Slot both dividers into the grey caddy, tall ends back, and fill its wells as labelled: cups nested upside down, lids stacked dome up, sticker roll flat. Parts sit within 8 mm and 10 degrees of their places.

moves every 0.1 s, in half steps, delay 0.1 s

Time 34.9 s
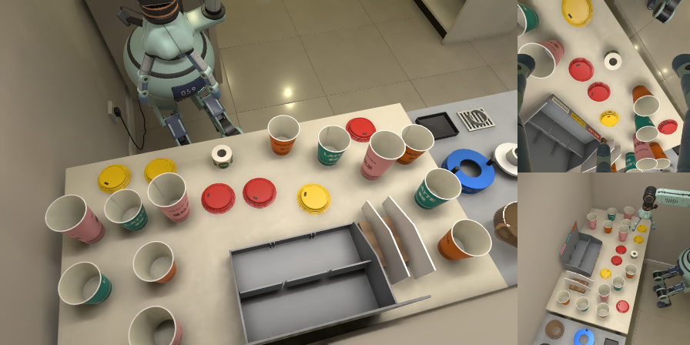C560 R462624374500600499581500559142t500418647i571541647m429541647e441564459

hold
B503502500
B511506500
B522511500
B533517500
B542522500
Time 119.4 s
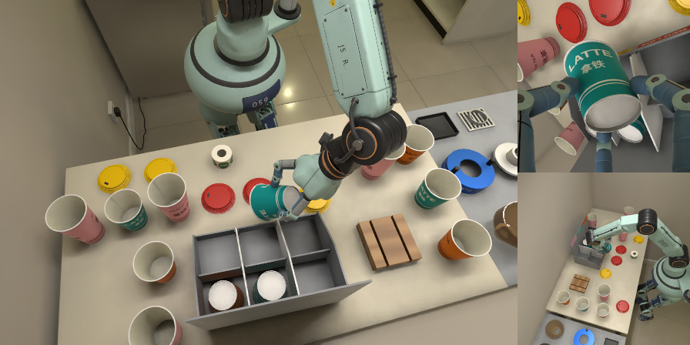C560 R516657321459591499561527425058t500464646i533519646m468519646e517556393

R481478442487524476500
R482482440487524476500
R484484441487524476500
R484488441486524473500
R487494441486524473500
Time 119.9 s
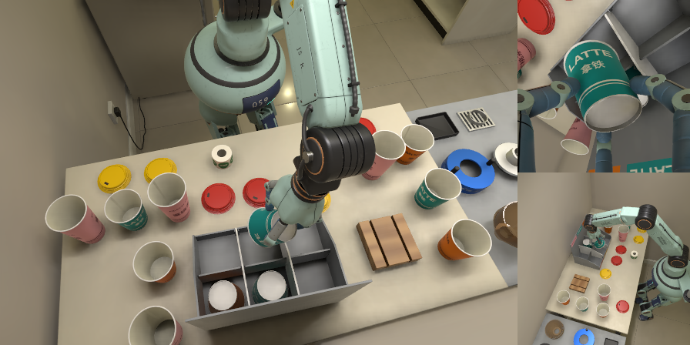C560 R512652305481598494545504411058t500464646i533519646m468519646e509557388

R488498439487524476500
R489502440487524476500
R491506445487524476500
R493506456489520479500
R496506467492512486500
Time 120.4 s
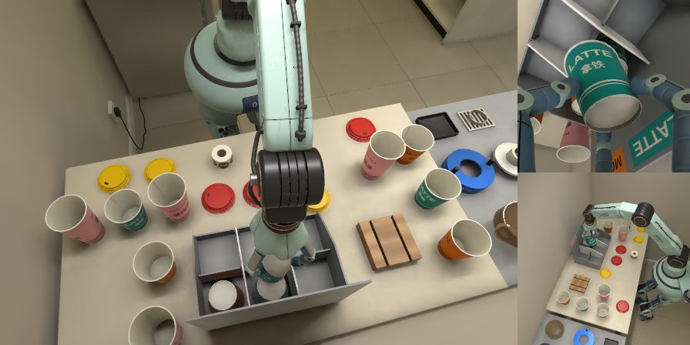C560 R509653289501599485522485404058t500464646i533519646m468519646e503562382

R497504482495506492500
hold
hold
hold
hold
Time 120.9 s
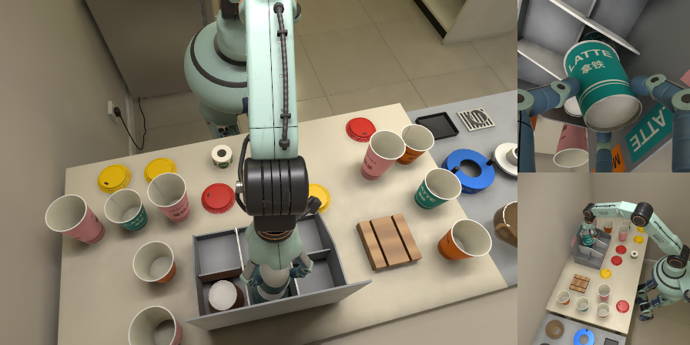C560 R509653288503599483520483404058t500464646i533519646m468519646e502563381

R499506497494500499500
R499512495485500498500
R496516495480500498500
R495518497479500497500
R497530498
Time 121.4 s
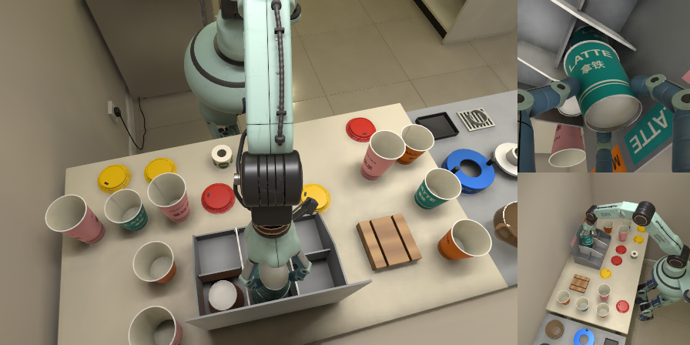C560 R509656286505595470520470407058t500464646i533519646m468519646e502560384

R498546499
R501562498
R501568498498500499500
R500568500
R499562502
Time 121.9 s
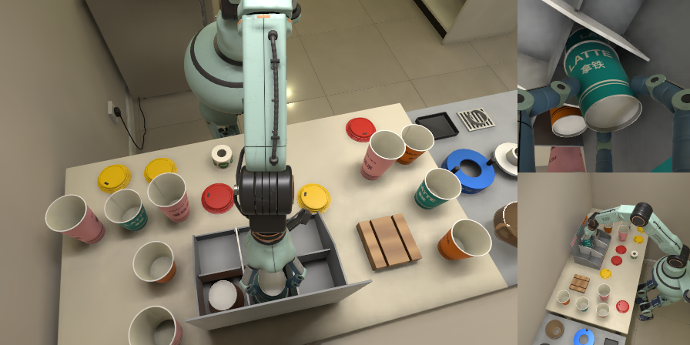C560 R509672286506595469520468407058t500464646i533519646m468519646e502566379

R501550503i494497499
R502538501t500501500i495497499m505498499
R500524500i498499500m502499500
Rt500499500i499500500m501500500
Rt500497500i501502500m499501500
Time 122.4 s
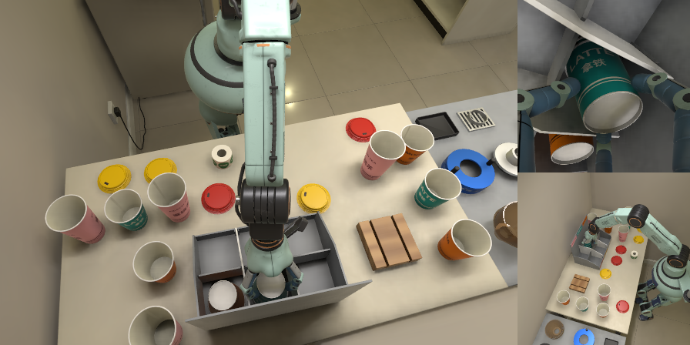C560 R508680286506595468520468407062t500464646i536519647m465520647e503569376

Rt500495500i502502500m498502500
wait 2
Rt500498501
Rt500498501m499500500
Rt500498500
Rm499500500
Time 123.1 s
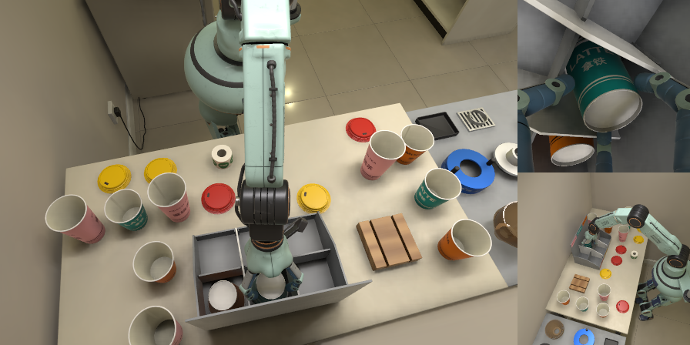C560 R508680286506595468520468407070t500457646i538521647m463522647e503569376

Rt500499500
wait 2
R500476500
R499454502502500501500t500506500i494497500m505497500
R485450510503502507500t500512500i489494500m510494500
R467458520506504513500t500512500i489494500m510494500
R446466535511504521500t500512500i489494500m511494500
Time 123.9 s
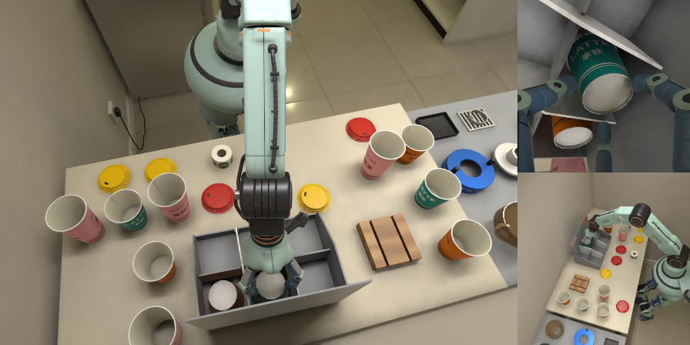C560 R506672288502595470520470407055t500465647i531518647m469518647e502564380

R427476547514506527500t500503500i498499500m502499500
R419482554514508532500t500507498i491495497m509495497
R417484557514508534500t500505500i495497500m504497500
R416488559514508534500i496498500
R417490557514508534500t500501500i499500500m501499500
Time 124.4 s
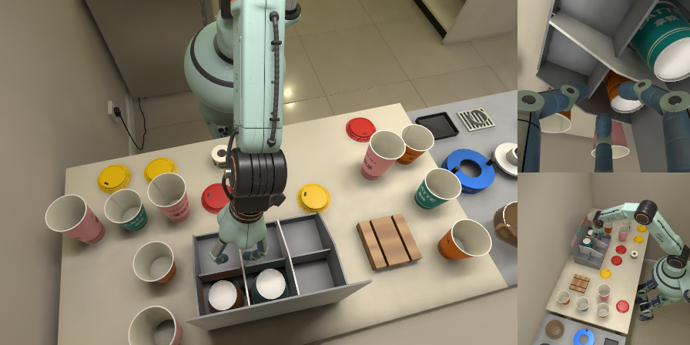C560 R485666302476595482520487403032t500476646i521512646m479512646e500558386

R417490557514508534500t500509497i488493495m512493495
R417490557513510536500t500500501i500500501m501500500
R420492557512508535500t500498501i502501501
R424492553511508532500
R438494545510506527500
